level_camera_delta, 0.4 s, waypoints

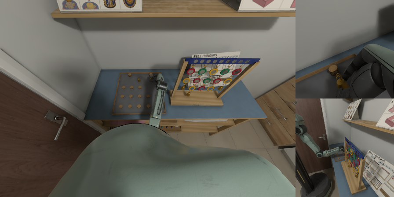R 42 696 666, -56 69 47, 65 1 76, 8, tips 19 36 148, 21 74 150, 8 52 86, -13 49 76. Base. Camera 1549, 0 84 54, 100 0 0

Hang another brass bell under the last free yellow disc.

R483478408494518500492t501509498i501491498m500500495r500501496 B500500500
